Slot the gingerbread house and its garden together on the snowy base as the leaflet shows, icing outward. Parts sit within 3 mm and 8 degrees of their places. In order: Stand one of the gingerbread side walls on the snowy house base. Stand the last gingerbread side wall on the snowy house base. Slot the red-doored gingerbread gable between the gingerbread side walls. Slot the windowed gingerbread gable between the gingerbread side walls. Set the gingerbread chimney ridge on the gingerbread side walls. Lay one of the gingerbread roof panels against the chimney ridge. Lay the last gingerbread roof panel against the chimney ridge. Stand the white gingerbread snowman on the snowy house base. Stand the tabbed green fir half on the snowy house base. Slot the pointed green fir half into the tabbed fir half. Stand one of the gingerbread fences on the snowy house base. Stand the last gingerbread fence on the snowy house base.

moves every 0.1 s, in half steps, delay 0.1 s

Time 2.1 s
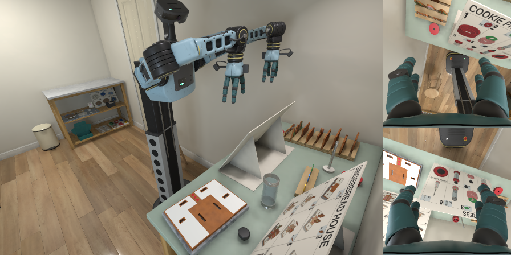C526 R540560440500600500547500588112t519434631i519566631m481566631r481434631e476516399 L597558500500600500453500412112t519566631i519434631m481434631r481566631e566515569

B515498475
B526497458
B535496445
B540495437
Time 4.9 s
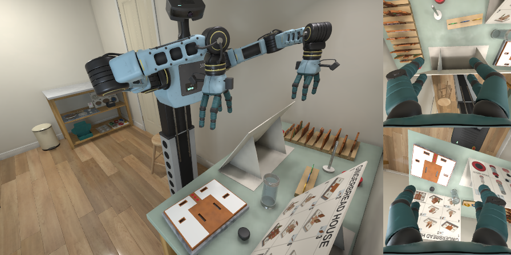C526 R511560385501600500543499590112t519434631i519566631m481566631r481434631e436522379 L612565439500600500426500433075t519545631i519453631m481453631r481547631e602519515

R376500432499430503500 L558562556500482500500t500489500i500511500m500511500r500489500
R379500435499432503500 L558564556500468500500t500489500i500511500m500511500r500489500
R384500437499436503500 L558562556499456498500t500488500i500511500m500511500r500489500
R398500447499444503500 L558562556499446498500t500488500i500512500m500512500r500488500
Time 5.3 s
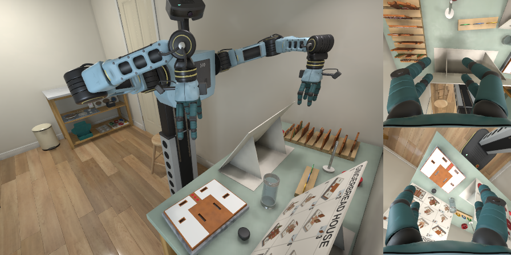C526 R492560373501600501504499600112t519434631i519566631m481566631r481434631e419528383 L622576448499600500437499422050t519531631i519466632m481466632r481534632e604524523

R414500456499454503500 L559560558501438497500t500487500i500512500m500512500r500488500
R438498469499466503500 L559560558500432500500t500488499i500513499m500513499r500487499
R458498479499476503500 L558562556500428500500t500494499i500512499m500512499r500488499
R477500489 L556562556500426500500t500496500i500506500m500506500r500494500
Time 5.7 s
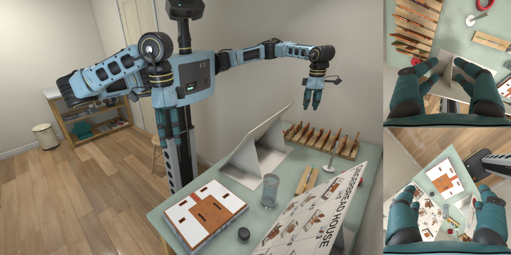C526 R480560366501600501482500598112t519434631i519566631m481566631r481434631e411532388 L632586457499600500471500404022t519517631i519480631m481480631r481521631e604529529

L554562555499426498500i500505500m500505500r500495500
L552562556501426497500t500496500i500504499m500504499r500496499e499518522
L550562557501426497500t500499500i500501500m500501500r500499500e500516517
L549564555500426500500i500501500m500501500r500499500e500514511
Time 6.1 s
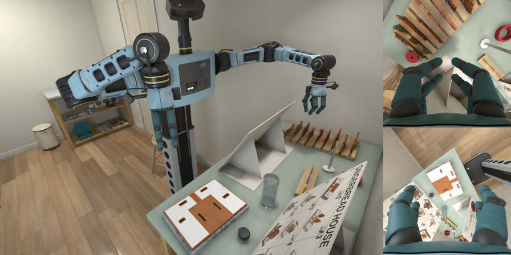C526 R479560366500600500479500598112t519434631i519566631m481566631r481434631e410532388 L641597467500600500514500401014t519514631i519484631m481484631r481516631e604532533

L547566555500428500500e501520508
L546566552499432498500
L543566549501440497500
L536564540501450497500
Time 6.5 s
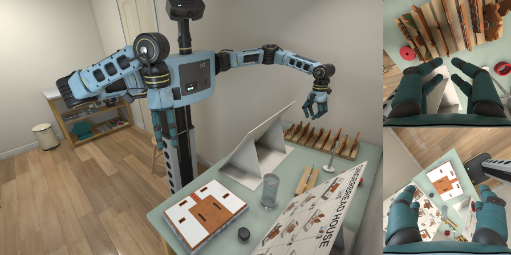C526 R479560366500600500479500598112t519434631i519566631m481566631r481434631e410532388 L649609475499600500552500414014t519515631i519485631m481485631r481516631e604536535

L529560534499458498500
L522552526499468498500
L516544520499476498500
L508536512499484498500
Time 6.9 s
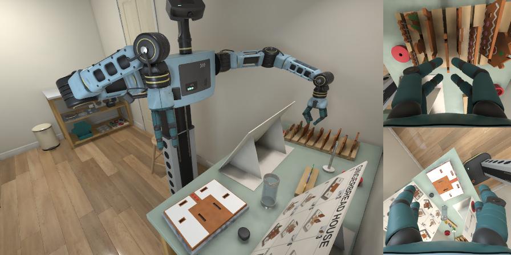C526 R479560366500600500479500598112t519434631i519566631m481566631r481434631e410532388 L654618480500600500569500427014t519515631i519485631m481485631r481516631e604539534

L503530508499488498500
L499520504
L499512503
hold
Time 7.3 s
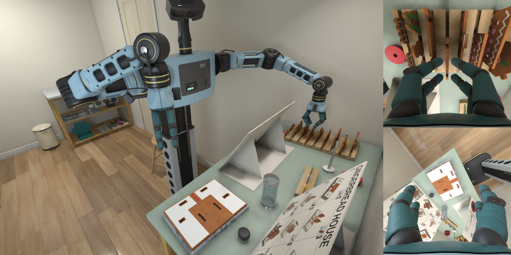C526 R479560366500600500479500598112t519434631i519566631m481566631r481434631e410532388 L654623481500600500572500431014t519515631i519485631m481485631r481516631e605541533

L498500501500500500500
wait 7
R496498501 L497498503
hold
hold
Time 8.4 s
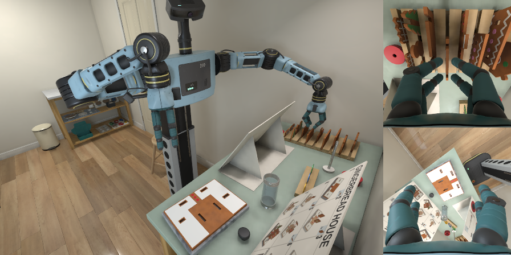C526 R478560366500600500479500598112t519434631i519566631m481566631r481434631e410532388 L654623481500600500572500431014t519515631i519485631m481485631r481516631e605541533

R497498503
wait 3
L498514501
L497530499
L497542499
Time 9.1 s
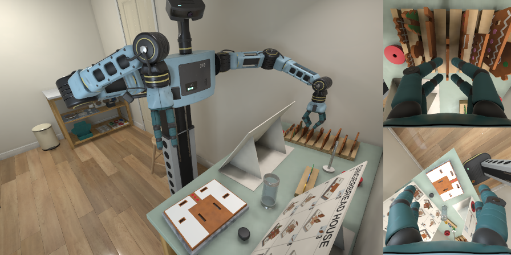C526 R478560366500600500479500598112t519434631i519566631m481566631r481434631e410532388 L654624481500600500572500431014t519515631i519485631m481485631r481516631e605541532

L498544501
L498536501
L498524501
L499512503
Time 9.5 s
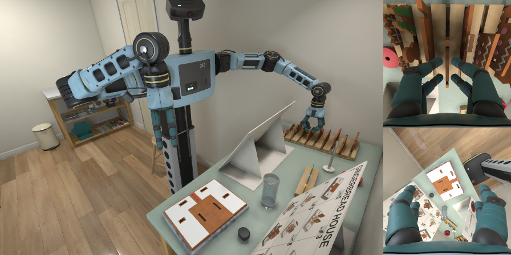C526 R478560366500600500479500598112t519434631i519566631m481566631r481434631e410532388 L654631480500600500572500431014t519515631i519485631m481485631r481516631e605544530

hold
hold
Lt500495500i500505500m500505500r500495500
hold
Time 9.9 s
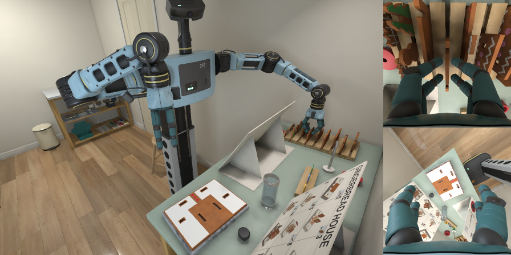C526 R478560366500600500479500598112t519434631i519566631m481566631r481434631e410532388 L654632481500600500572500431013t519514631i519485631m481485631r481515631e605545530

Lt500495500i500505500m500505500r500495500
Lt500495500i500505500m500505500r500495500
Lt500495500i500505500m500505500r500495500
Lt500498499i500502499m500502499r500498499
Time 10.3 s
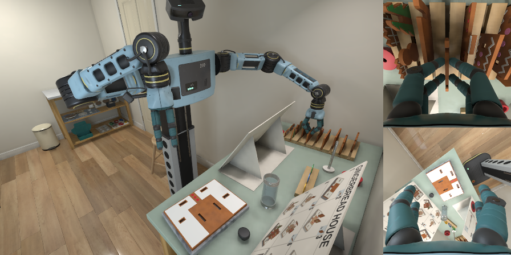C526 R478560366500600500479500598112t519434631i519566631m481566631r481434631e410532388 L654632481500600500572500431004t519509632i519489632m481490632r481510632e605545530

Lt500496497i500508496m500507496r500493496
L498500501t500493496i500513494m500512494r500489494
L498498501t500491496i500514494m500513494r500487494
L498486501i500513494r500488495
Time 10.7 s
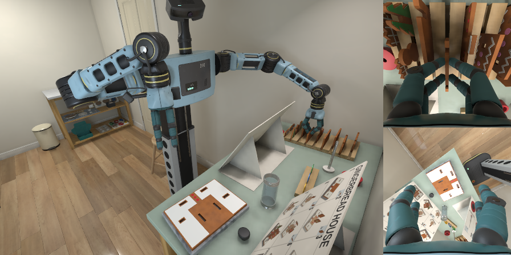C526 R478560366500600500479500598112t519434631i519566631m481566631r481434631e410532388 L654632481500600500572500431002t519509631i519491631m481491631r481509630e605545530

L498472501
L498462501
L497464503
L497474503
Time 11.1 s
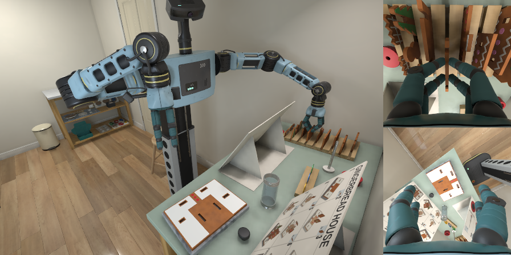C526 R478560366500600500479500598112t519434631i519566631m481566631r481434631e410532388 L654627480500600500572500431002t519509631i519491631m481491631r481509631e605543532

hold
L499494503
hold
hold
hold
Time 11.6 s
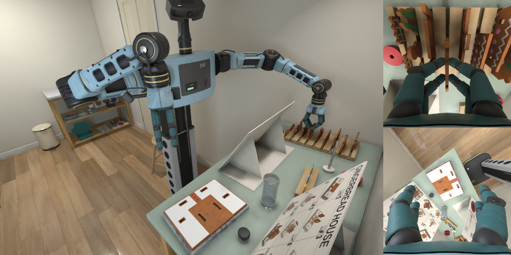C526 R478560366500600500479500598112t519434631i519566631m481566631r481434631e410532388 L654626481500600500572500431002t519509631i519491631m481491631r481509631e605542532

L498490501
L496478495
L489454481500498500500
Re502498499 L477430459500492500500e502470489
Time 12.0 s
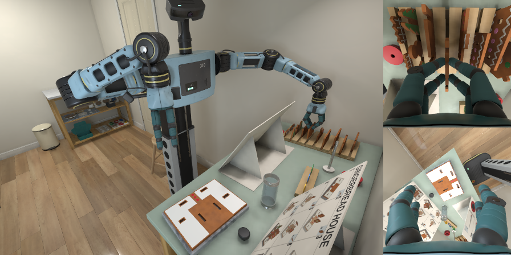C526 R478560366500600500479500598112t519434631i519566631m481566631r481434631e410532388 L654622479500600500573500431002t519509631i519491631m481491631r481509631e605541533

L463418432500474500500
L451414409500452500500
L443420393500432500500
L440426384501418502500
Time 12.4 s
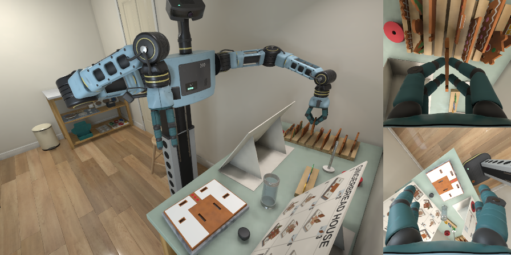C526 R478560366500600500479500598112t519434631i519566631m481566631r481434631e410532388 L647609466501600500586499450002t519509631i519491631m481491631r481509631e605535528

L436434380501410502500
L436438379500410500500
L436440380498422501500
L438442384498440501500e478474402
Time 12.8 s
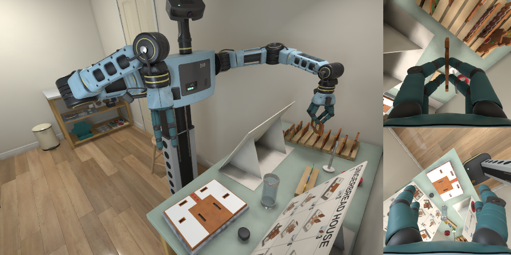C526 R478560366500600500479500598112t519434631i519566631m481566631r481434631e410532388 L637598445500600501600500497002t519509631i519491631m481491631r481509631e604531514

L446450400498464501500
L454460419500482500500
L470472445
L482484468
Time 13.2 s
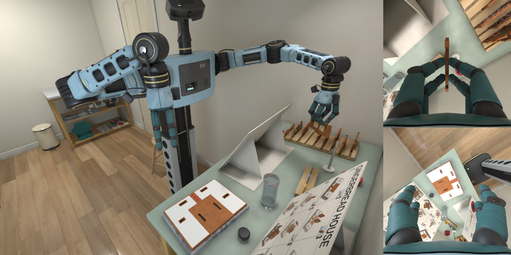C526 R478560365500600500479500598112t519434631i519566631m481566631r481434631e410532388 L629591430500600501599500514002t519509631i519491631m481491631r481509631e600528500

L492492488
hold
hold
hold
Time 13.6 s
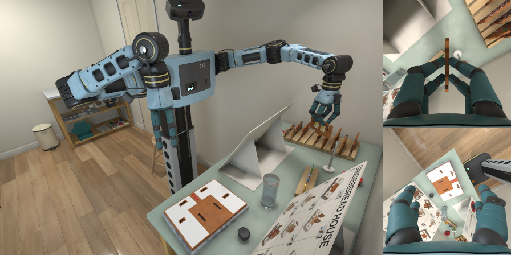C526 R478560366500600500479500598112t519434631i519566631m481566631r481434631e410532388 L628590428500600501599500514002t519509631i519491631m481491631r481509631e600528499

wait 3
L499500504
hold
hold
B500499496
B499495486
B498491471
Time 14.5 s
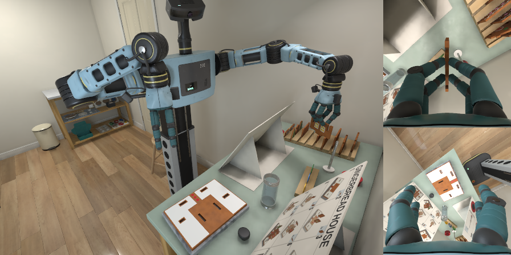C526 R476560366500600500481500598112t519434631i519566631m481566631r481434631e407532389 L627590425500600500599500512002t519509631i519491631m481491631r481509631e599528496

B498486456
B497482443
B496479435
B496478431
